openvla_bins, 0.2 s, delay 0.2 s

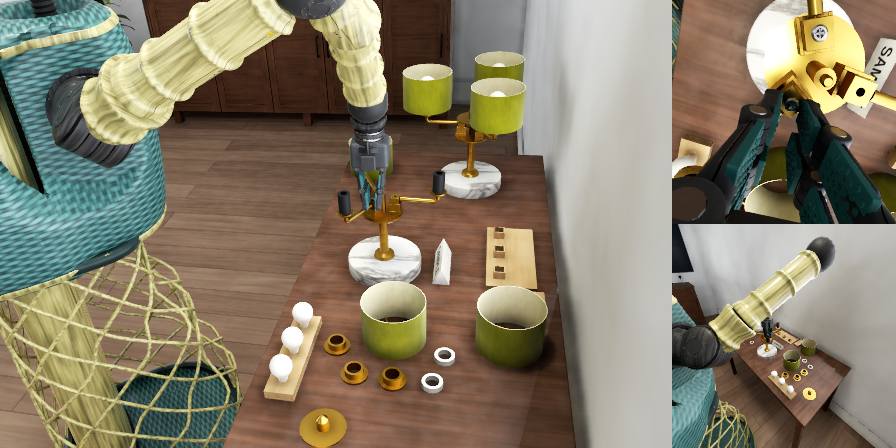R 83 -58 1418, 7 84 54, 98 2 -17, 16. Base. Camera 937, -7 -84 -53

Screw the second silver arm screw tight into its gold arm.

133 127 129 123 63 87 36 128 128 128
